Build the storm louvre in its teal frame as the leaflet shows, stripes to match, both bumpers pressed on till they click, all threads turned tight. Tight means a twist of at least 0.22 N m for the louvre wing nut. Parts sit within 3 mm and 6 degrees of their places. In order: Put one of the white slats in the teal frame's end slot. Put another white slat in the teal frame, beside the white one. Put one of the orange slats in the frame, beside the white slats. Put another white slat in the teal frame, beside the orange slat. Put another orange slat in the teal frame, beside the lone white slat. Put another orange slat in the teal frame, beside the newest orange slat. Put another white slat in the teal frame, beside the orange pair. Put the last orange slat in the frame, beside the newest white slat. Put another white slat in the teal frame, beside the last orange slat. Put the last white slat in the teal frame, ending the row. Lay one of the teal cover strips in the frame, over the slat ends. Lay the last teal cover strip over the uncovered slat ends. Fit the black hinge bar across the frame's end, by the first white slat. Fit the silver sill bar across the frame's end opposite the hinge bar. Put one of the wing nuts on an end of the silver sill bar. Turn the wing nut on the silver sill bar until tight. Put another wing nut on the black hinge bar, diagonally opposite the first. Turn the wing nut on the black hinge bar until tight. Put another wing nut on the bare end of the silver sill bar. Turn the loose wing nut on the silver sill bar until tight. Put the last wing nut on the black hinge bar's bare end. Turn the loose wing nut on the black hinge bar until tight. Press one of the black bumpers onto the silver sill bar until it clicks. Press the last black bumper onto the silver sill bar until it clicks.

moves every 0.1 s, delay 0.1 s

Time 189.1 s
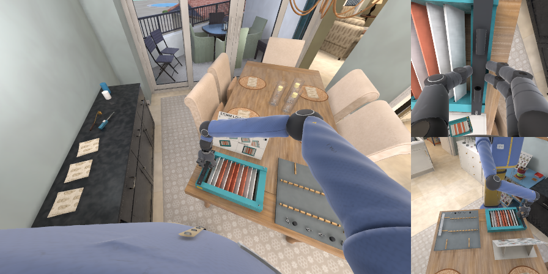C549 R503727372502600500407501537025t500474677i515522678m485522678e593595340

Rt500499500i500501500m500501500
Rt500498500i500502500m500502500
Rt500497500i500504500m500503500
Rt500496500i500505500m500504500
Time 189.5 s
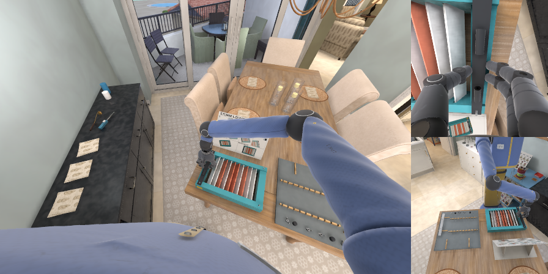C549 R503728372501600501407501537029t500472677i515523678m485523678e593596340

Rt500498499i500506500m500504500
Ri500504500m500503500
Ri500502500
hold
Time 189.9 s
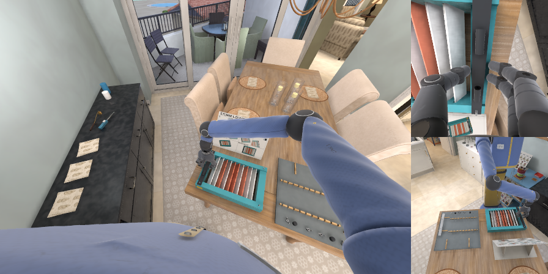C549 R503728372501600501407501537037t500469677i515529678m485528678e593596340

R499499500
R500490499
R502479498
R511472495
R522472490499499500500e529477497
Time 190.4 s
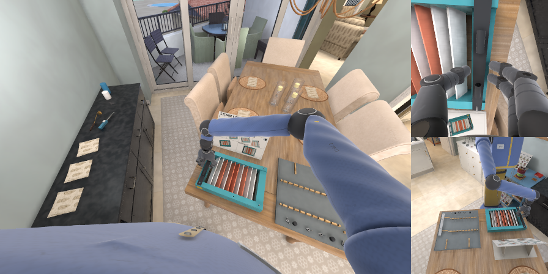C549 R504723372501600501407501538037t500469677i515529678m485528678e595593340

R535481486e538480492
R544491483e544487486
R548500481e548493481
R548502481e547494479
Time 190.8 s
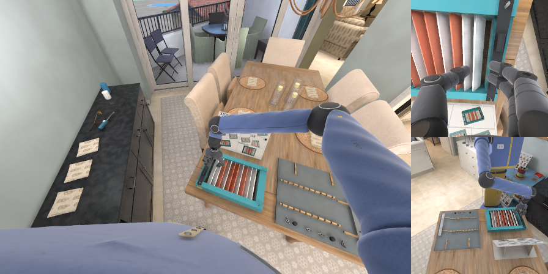C549 R518714367501600501407501537037t500469677i515529678m485528678e610586336

R548503481e545493478
R548502481e546493475
R548503480e545494473
R548503480e545493471
